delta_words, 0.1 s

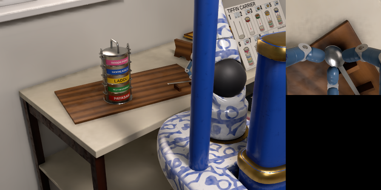R 225 665 1422, -3 100 -3, -62 -4 -79, 25, tips 0 -22 132, 18 12 134, -16 8 131. Camera 1531, -1 46 89, 100 3 0

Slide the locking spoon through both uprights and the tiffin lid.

R up 4 close 15t500511493i482487484m514493489
